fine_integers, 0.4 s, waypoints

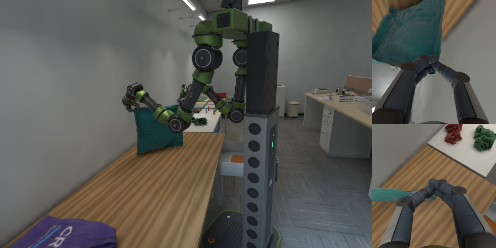R 536 -133 1139, 65 -30 -70, -42 -91 -1, 0, tips 0 -5 145, 12 -2 146, -12 4 147. L 690 204 1136, 39 -61 -69, 81 59 -6, 0, tips 0 2 144, 12 0 146, -12 -4 147. Base. Camera -444 1118 1411, 58 -77 -27, -80 -59 -6
53647,-13332,113861,26881,-6031,11323,0,0,-493,14455,1151,-177,14564,-1151,389,14737,69038,20400,113614,10616,21478,-5231,0,0,206,14420,1152,2,14607,-1151,-379,14675,0,0,0

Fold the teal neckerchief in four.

48653,-11045,109926,27497,-6168,10167,0,0,1754,13073,1152,-1749,13601,-1152,-1724,13591,64057,22691,109658,10878,21945,-4890,0,0,-1929,13113,1152,1753,13602,-1151,1523,13651,-9,-5,2
